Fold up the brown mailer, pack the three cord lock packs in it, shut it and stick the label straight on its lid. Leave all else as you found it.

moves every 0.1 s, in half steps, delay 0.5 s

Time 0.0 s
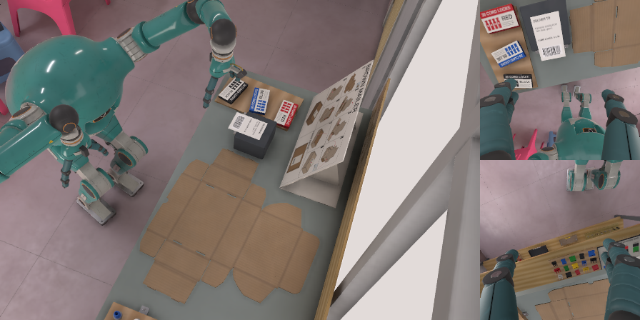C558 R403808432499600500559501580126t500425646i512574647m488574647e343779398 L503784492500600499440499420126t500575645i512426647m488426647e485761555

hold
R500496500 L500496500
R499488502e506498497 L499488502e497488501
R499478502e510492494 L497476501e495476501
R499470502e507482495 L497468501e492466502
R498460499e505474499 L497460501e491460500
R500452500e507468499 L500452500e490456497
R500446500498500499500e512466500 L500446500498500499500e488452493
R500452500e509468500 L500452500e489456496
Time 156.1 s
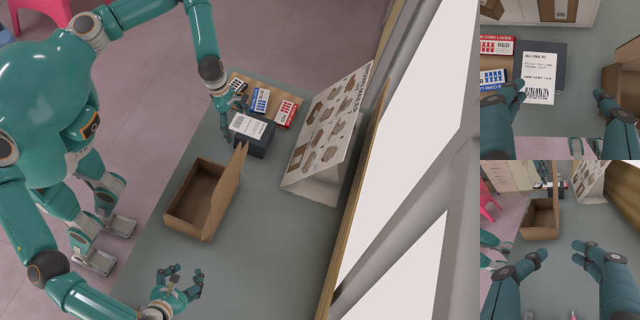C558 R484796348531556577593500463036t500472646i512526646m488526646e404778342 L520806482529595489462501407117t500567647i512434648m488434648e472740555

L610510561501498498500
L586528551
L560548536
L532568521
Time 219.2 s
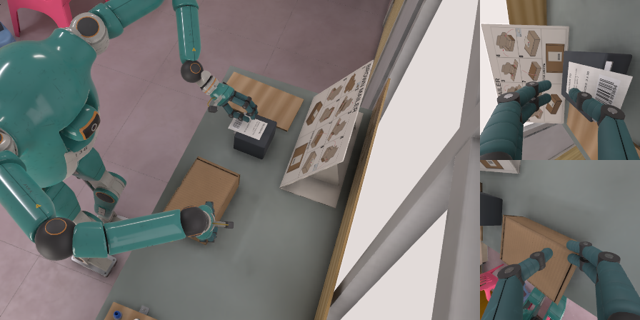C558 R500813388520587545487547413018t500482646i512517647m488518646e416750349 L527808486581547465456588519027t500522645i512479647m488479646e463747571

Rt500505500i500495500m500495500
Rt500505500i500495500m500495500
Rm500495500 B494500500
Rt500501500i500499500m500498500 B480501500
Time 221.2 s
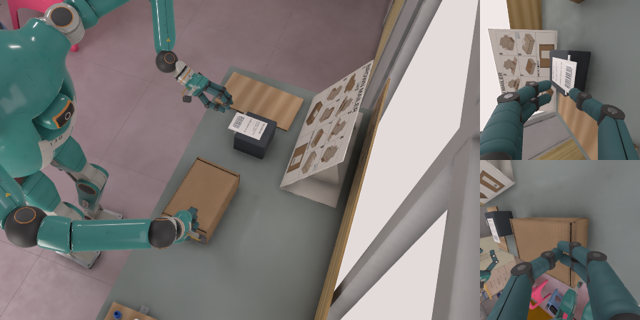C558 R485813392526582551467557425000t500496645i512504647m488506646e396754358 L506808495581547465456588519027t500522645i512479647m488479646e443747580

hold
hold
hold
hold
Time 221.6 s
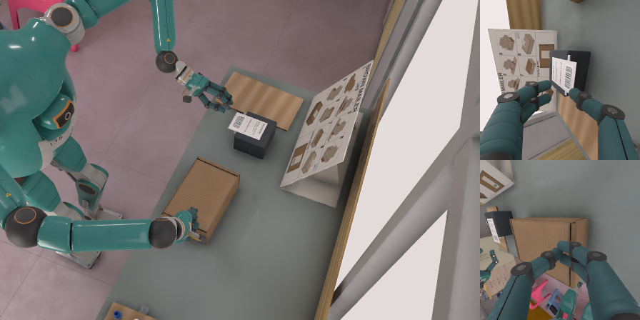C558 R485814392526582551467557425000t500496645i512504647m488506646e396754358 L506808495581547465456588519027t500522645i512479647m488479646e443747580

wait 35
L500512500496500491500t500497500i500503500m500503500
L501526498492500482500t500497499i500503499m500502499
L502542497488500472500t500497500i500503500m500503500
L504548498484500463500t500498499i500502499
L501544498485500466500t500494498i500505498m500504499
L499530497489500475500t500499500i500501500m500501500
L506514494493500484500t500497499i500503499m500503499
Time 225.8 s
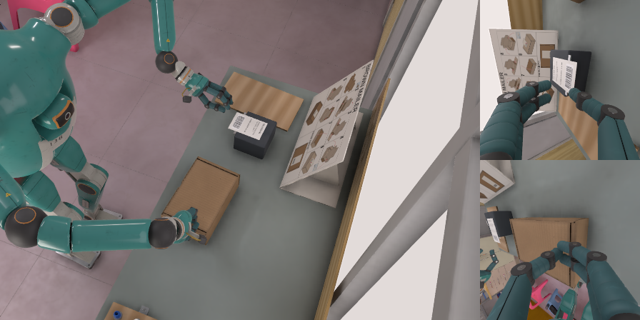C558 R485814392526582551467557425000t500496645i512504647m488506646e396754358 L507810495583543464460590517024t500521645i512480647m488480646e444751579

L514508492496500491500t500503502i500498501m500499501e510512487
L522504490497500494500
L528504488497500494500
L525504489499500495500
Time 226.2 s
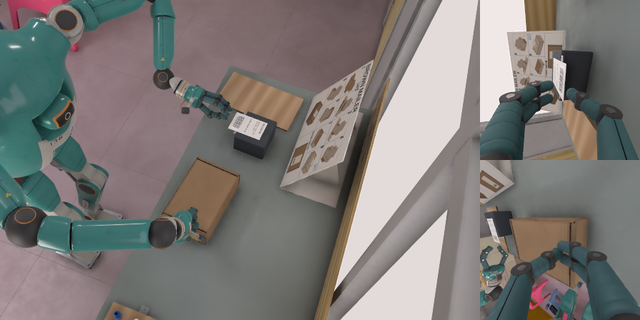C558 R485814392526582551467557425000t500496645i512504647m488506646e396754358 L507819494590520461482598508016t500517644i512484645m488483646e446766577

L517502491499500495500
L509500496
hold
hold
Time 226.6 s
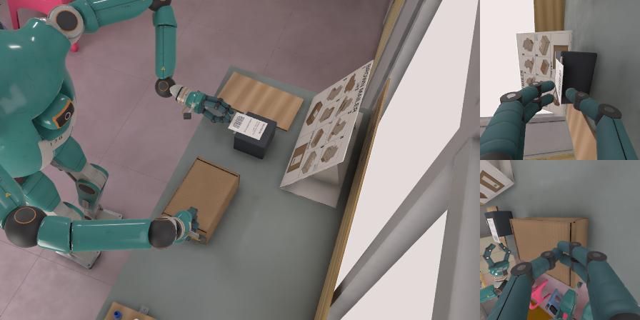C558 R485814392526582551467557425000t500496645i512504647m488506646e396754358 L511820492591512461489599504019t500519645i512483646m488483646e448769574

hold
hold
hold
hold
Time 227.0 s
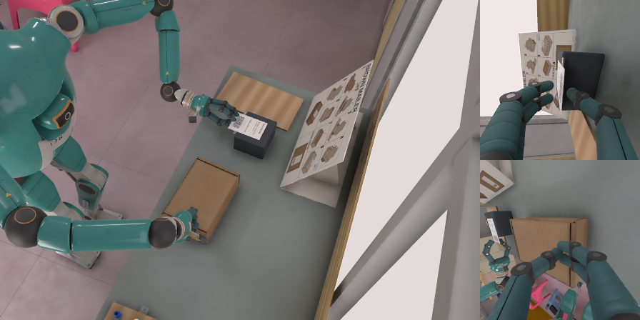C558 R485814392526582551467557425000t500496645i512504647m488506646e396754358 L514820491592508461492600503020t500519646i512482646m488482647e449771572

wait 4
L501502498t500498500i500501501m500502500
L503502499t500494500i500504501m500505500
Li500505500
Lt500494500i500506500m500505500
Lt500494500i500506500m500505500
Lt500494500i500506500m500505500
Lt500494500i500506500m500505500
Li500506500m500505500
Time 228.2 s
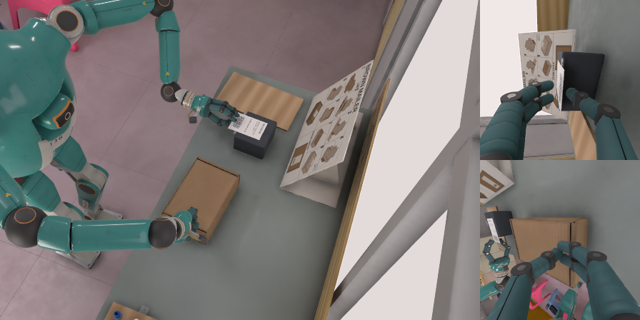C558 R485814392526582551467557425000t500496645i512504647m488506646e396754358 L515821491592509461492600503014t500516646i512484647m488485647e449771572

L498498499t500498499i500502499m500502499
L497494501t500494497i500505497m500504498
L492484502t500489494i500507495m500507496
L484474507t500488494i500508496
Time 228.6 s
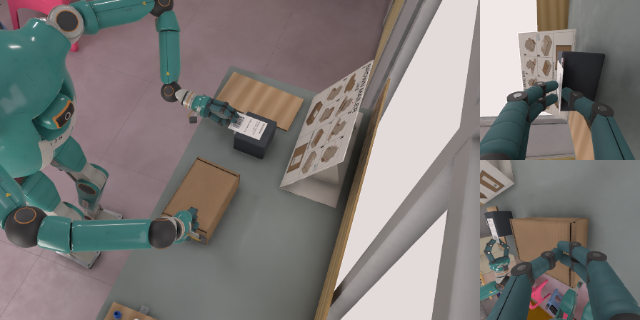C558 R485814392526582551467557425000t500496645i512504647m488506646e396754358 L515820491592509461492600503001t500509646i512491647m488491647e449771572

L474462513502502501500m500508497
L471454514501502503500
L470446513502500504500e483454525
L467440509502500504500e483450522
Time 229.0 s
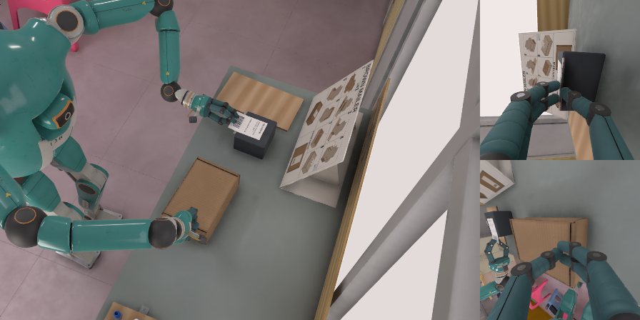C558 R485814391526582551467557425000t500496645i512504647m488506646e396754358 L514820491592509461492600503000t500508646i512493647m488492647e449770573

L469442494501500505500
L473452471501500505500
L478470441501500505500
L481486416502502504500e545514441
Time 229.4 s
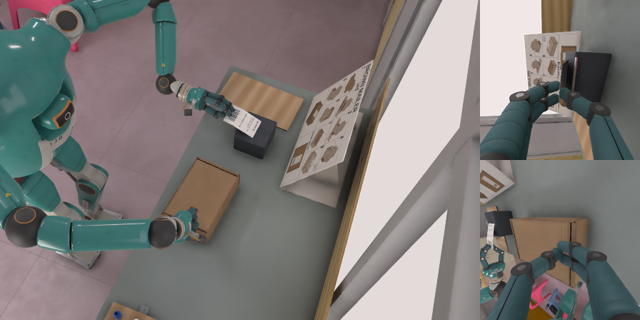C558 R485814392526582551467557425000t500496645i512504647m488506646e396754358 L509811494591510460491599504000t500506645i512493646m488493646e445762578

L483494405502502504500e552520421
L483496405e548524417
L483496405501500503500e542522414
L481500404502502504500e536520408
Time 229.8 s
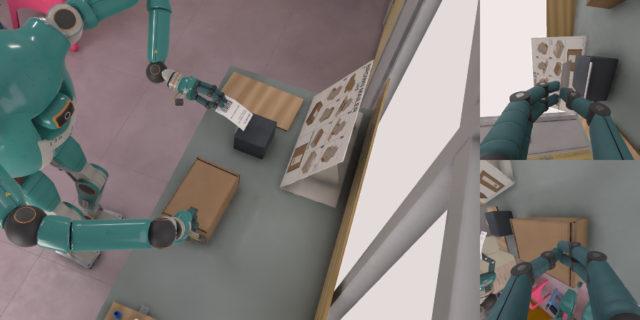C558 R485814392526582551467557425000t500496645i512504647m488506646e396754359 L502800490591514461487599505000t500506645i512493646m488493646e446757577

L481498404502502504500e530518407
L481496404502502504500e523516407
L476500406e517518406
L471502410501500503500e511518405
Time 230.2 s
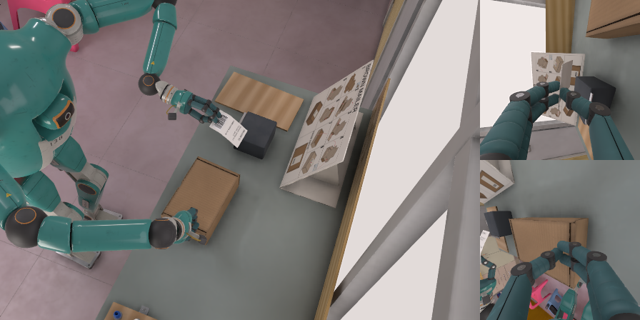C558 R485813391526582551467557425000t500496645i512504647m488506646e396754359 L498798470590517460484599507000t500506645i512493646m488493646e457762559

L465506411501500505500e506518404
L460508413501500505500e499516405
L459508414502500504500e492516408
L462506421502502504500e487514414
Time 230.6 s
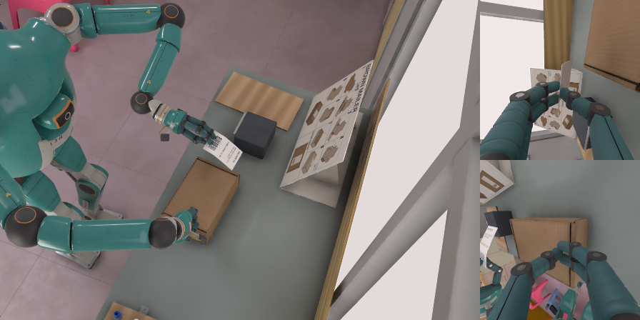C558 R485814392526582551467557425000t500496645i512504647m488506646e396754359 L494798449589520459482598509000t500506645i512493646m488493646e462766539

L471508442e488510440
L483502465
L493500484
Li500506498m500508496
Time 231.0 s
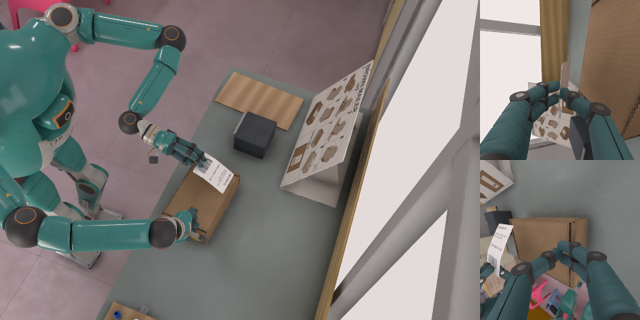C558 R485814392526582551467557425000t500496645i512504647m488506646e396754358 L487800429588524459478597510000t500506645i512493646m488493646e462769518

hold
hold
hold
hold
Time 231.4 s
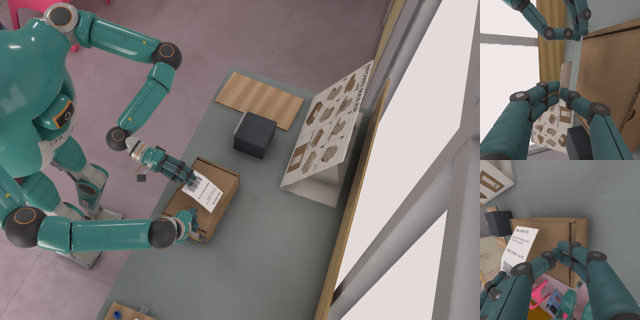C558 R485813391526582551467557425000t500496645i512504647m488506646e396754358 L481801418588525459477597511000t500506645i512493646m488493646e460771508

hold
hold
hold
hold
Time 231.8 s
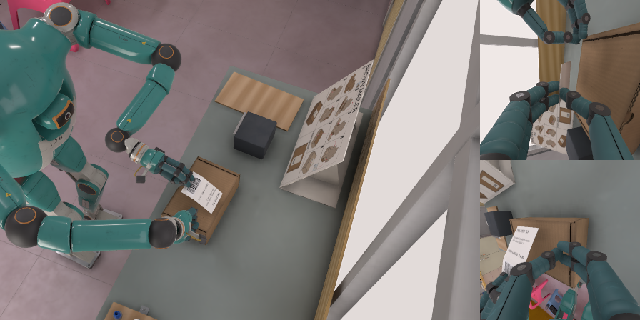C558 R485814392526582551467557425000t500496645i512504647m488506646e396754358 L481801418588526459477597511000t500506645i512493646m488494646e460771508

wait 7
Lt500489495i500507498m500506498
hold
hold
hold
Li500507497m500508497
hold
hold
hold
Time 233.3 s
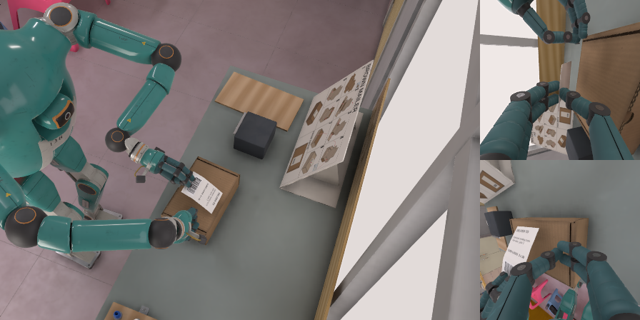C558 R485814392526582551467557425000t500496645i512504647m488506646e396754358 L481801418588526459477597511000t500506645i512493647m488493646e460771509

hold
hold
hold
hold
hold
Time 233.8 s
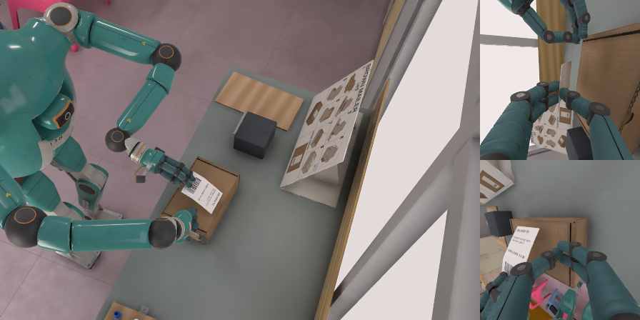C558 R485814392526582551467557425000t500496645i512504647m488506646e396754358 L481801418588526459477597511000t500506645i512493647m488493646e460771509

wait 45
L500504500
L499510502
L500516504
L499518506499500502500
L500516504
L501512503
L499510502
L499510502
L500512500
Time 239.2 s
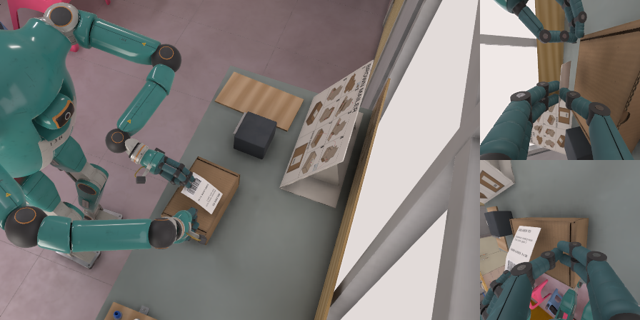C558 R485814392526582551467557425000t500496645i512504647m488506646e396754358 L481803419587526459477597511000t500506645i512493647m488493646e460773509

L500516500
L497516501503500506500e500500500
L495516501506500513500e502492501
L494514503510500519500
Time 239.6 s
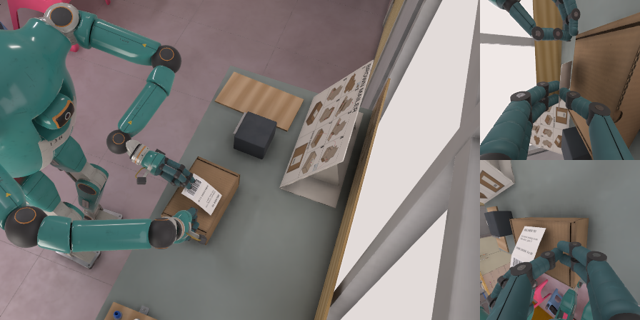C558 R485814392526582551467557425000t500496645i512504647m488506646e396754358 L481806419587526459476597511000t500506645i512493647m488493646e459775510

L494514503511500525500
L494514503511500525500
L494514503510500519500
L496510502507500516500
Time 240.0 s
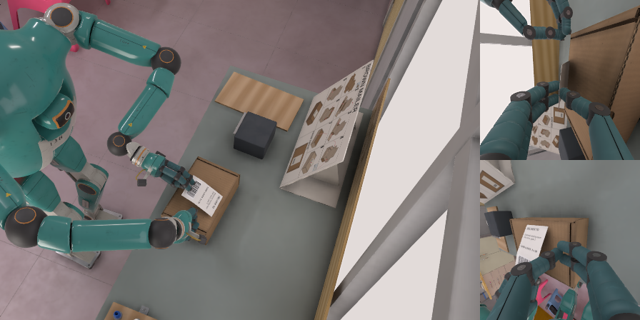C558 R485814392526582551467557425000t500496645i512504647m488506646e396754358 L481809419586529459473596512000t500506645i512493647m488493646e459775509

L497506501505500512500
hold
L500502500
hold
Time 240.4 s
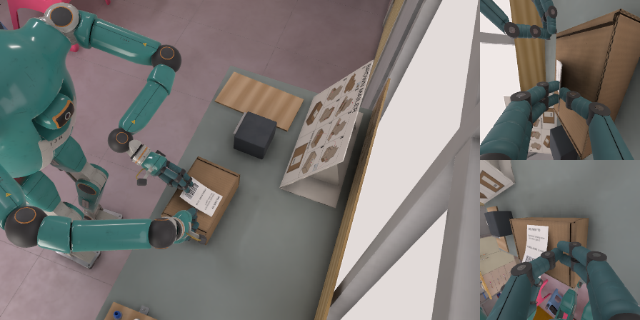C558 R485814392526582551467557425000t500496645i512504647m488506646e396754359 L479813420580546462458589519000t500506645i512493647m488493646e460774510

hold
hold
hold
hold
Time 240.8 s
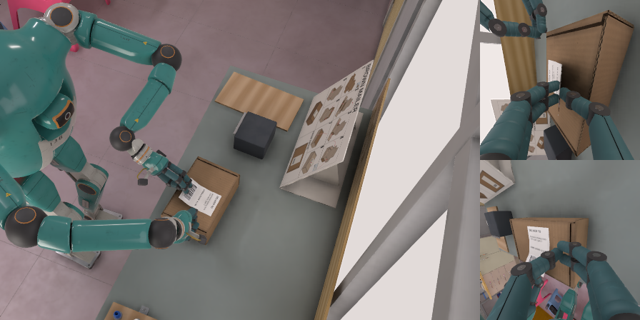C558 R485814392526582551467557425000t500496645i512504647m488506646e396754359 L479814420577553464452585522000t500506645i512493647m488493646e460774511

hold
hold
hold
hold
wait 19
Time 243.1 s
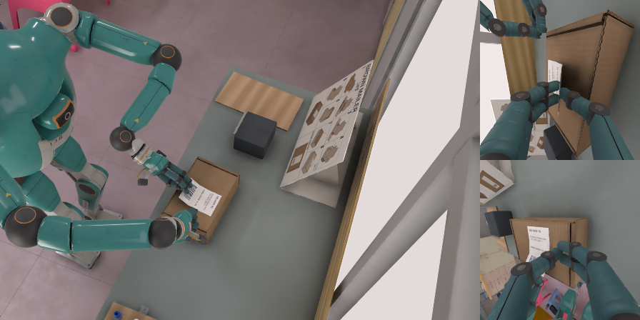C558 R485814392526582551467557425000t500496645i512504647m488506646e396754359 L479814420577553464452585522000t500506645i512493647m488493646e460774511

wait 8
R501500503 Lt500490495
R510502515 Lt500495498i500503499m500504498
R520502530 Lt500501500i500499500m500499500
R532504548 Lt500502500i500498500m500498500
R541504562 Lt500503500i500497500m500497500
R541506565 Lt500504500i500496500m500496500
R537508556 Lt500509500i500492500m500492500
R527514538 Lt500510500m500494500
R515518522 Lt500509500
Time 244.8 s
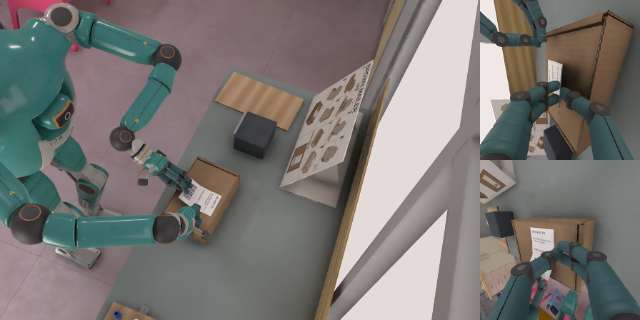C558 R489814397526582551467557425000t500496645i512504647m488506646e400755363 L479814420577553464452585522000t500507646i512492647m488492646e460774511

R506516510 Lt500506499i500498500
R503512506 Lm500499500
hold
Lt500499500
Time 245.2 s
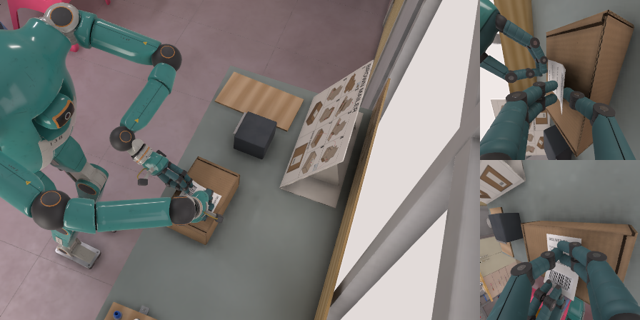C558 R496816409526582551467557425000t500496645i512504647m488506646e408757372 L479814420577553464452585522013t500515646i512486647m488486646e460774511

hold
Lt500498501
Lt500498501
Lt500498501
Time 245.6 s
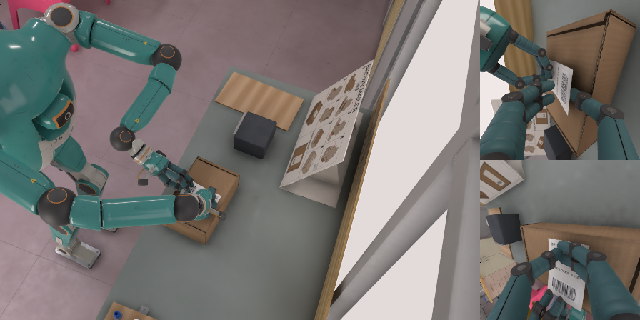C558 R497819411526582551467557425000t500496645i512504647m488506646e409759374 L479814420577553464452585522020t500521645i512484647m488484646e460774511

Lt500498500
hold
R500504500 Lt500499500
R500510500 Lt500499500
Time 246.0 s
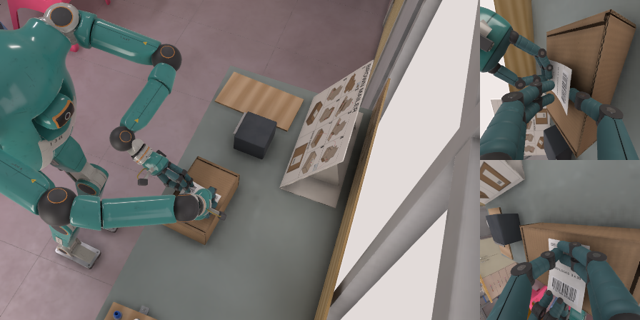C558 R497819411526582551467557425000t500496645i512504647m488506646e409759374 L479814420577553464452585522018t500519645i512484647m488484646e460774511

R500516500
R500516500m500499500
R500518500i500498499
R502522501t500503499
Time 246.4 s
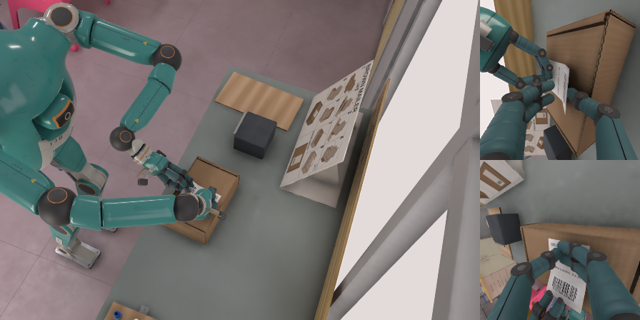C558 R497819411526582551467557425000t500496645i512504647m488506646e409759374 L479814420577553464452585522017t500517646i512484647m488484646e460774511

hold
R501518503
hold
Ri500501500m500503501
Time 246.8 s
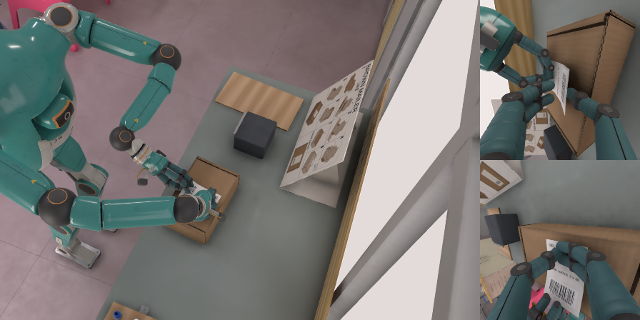C558 R497820411526582551467557425000t500495645i512502646m488502645e409760374 L479814420577553464452585522016t500517646i512484647m488484646e460774511

R501518503t500503498
R501522503
R501524503
Ri500502501 L500500500t500500499
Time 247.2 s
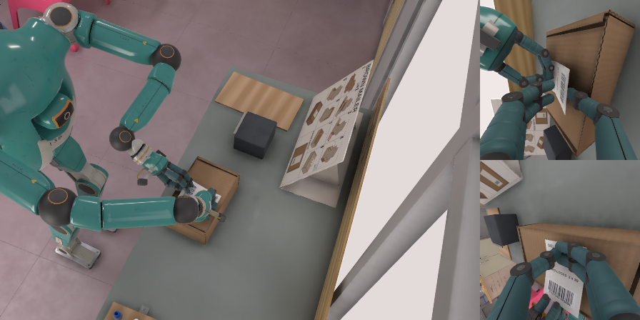C558 R497821411526582551467557425000t500494645i512501645m488502645e409761374 L478815420577553464452585522016t500517646i512484647m488484646e460774511

R501524503 L499500502
R501526503 L496500502502500501500
L494500503
R501526503t500503499 L491498504
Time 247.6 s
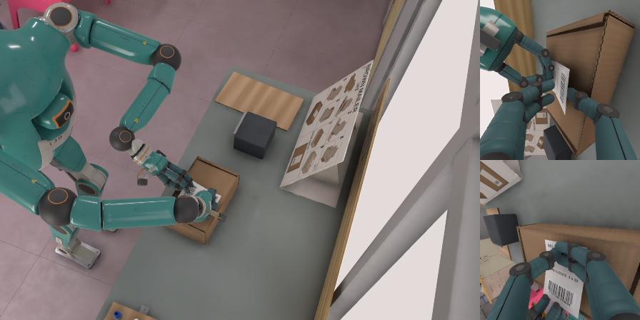C558 R497821411526582551467557425000t500494645i512501645m488501644e409761375 L478814420577553464452585522016t500517646i512484647m488484646e460774511

L488498505e503492499
Ri500503501m500505502 L482496508
L476494509t500498499
L475492511
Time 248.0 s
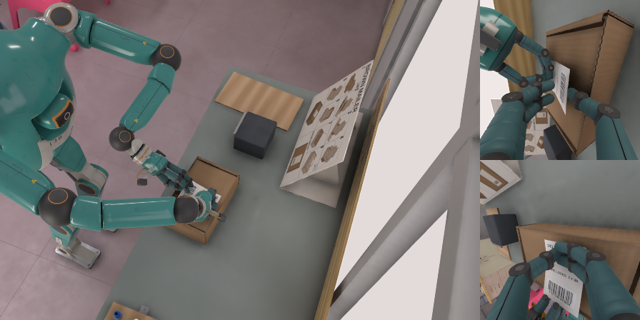C558 R497821411526582551467557425000t500493645i512500645m488501644e409761375 L478815421577553464452585522017t500518646i512484647m488484646e460774510

Ri500504501 L481494510
R498526499 Lt500498499
Rt500503499 L499500502t500499500
R498528499m500506502 L503500499t500501500
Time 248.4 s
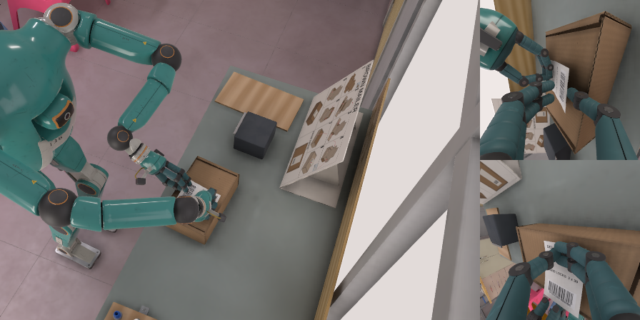C558 R498821411526582551467557425000t500493645i512500644m488500644e409761374 L476814422577553464452585522017t500518646i512484647m488484646e460773510

hold
hold
Rm500507502
Rt500502498 L504502498
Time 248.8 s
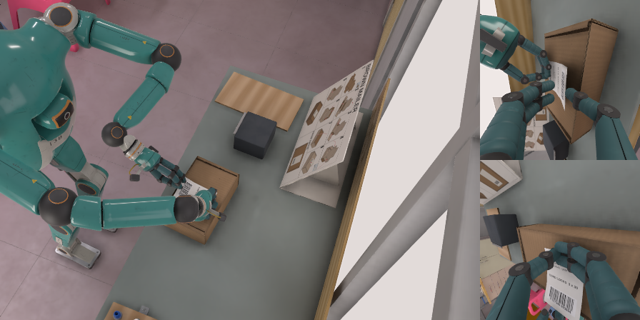C558 R498821411527582551467557425000t500493645i512500644m488500644e409761375 L473813423577553464452585522015t500516645i512484647m488484646e460773511

R498528499 L505502496
hold
Ri500505502
R498528499
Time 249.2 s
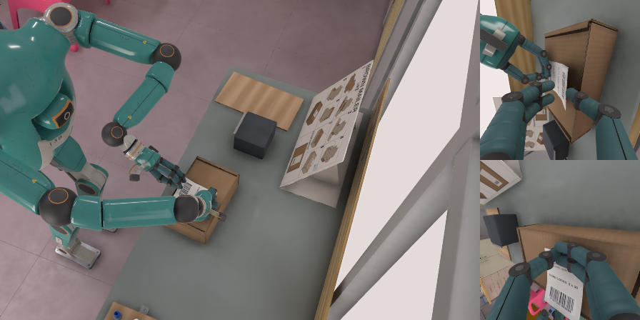C558 R498821411527582551467557425000t500493645i512500644m488499644e409761375 L473813423577553464452585522017t500517645i512484647m488484646e460773511

Rm500508503
hold
L505504499
Rt500502499 L508506498500498500500
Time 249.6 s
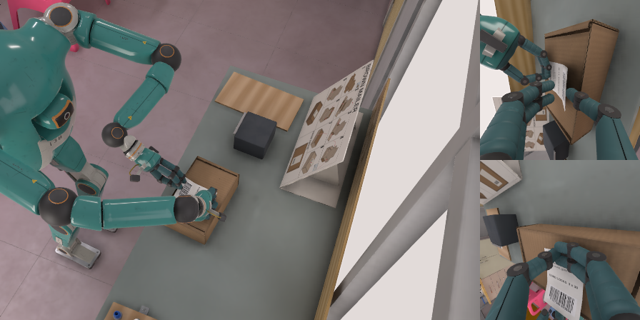C558 R498821411527582551467557425000t500492644i512500644m488499643e409761375 L473813423577553464452585522017t500518645i512484647m488484646e460773510

L508506498
L508506498500498500500
L507506499500498500500
hold
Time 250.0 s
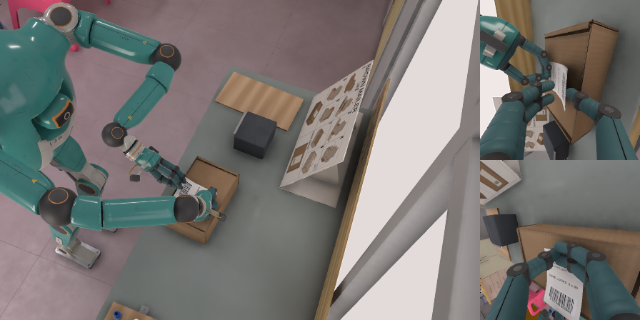C558 R498821411527582551467557425000t500492644i512500644m488499643e409761375 L473813423577553464452585522017t500518645i512484647m488484646e460773510

Rm500509503
L504502498
hold
R498530499
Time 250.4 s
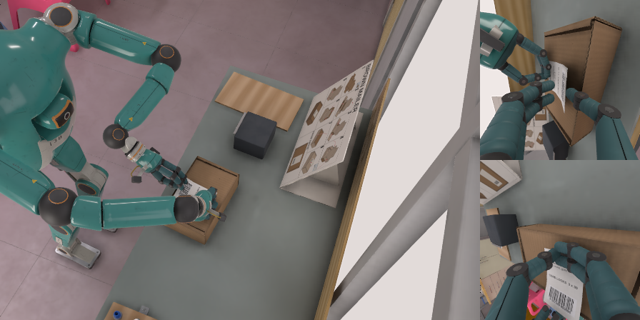C558 R498821411527582551467557425000t500492644i512500644m488499643e409761375 L474814423577553465452585521017t500518645i512484647m488484646e460774510

Lt500496500i500505500m500505500
Rt500502499
Lt500496500i500505500
Lt500496500i500506500m500505500
Rt500501500 Lt500496500i500506500m500505500
Lt500496500i500506499m500505500
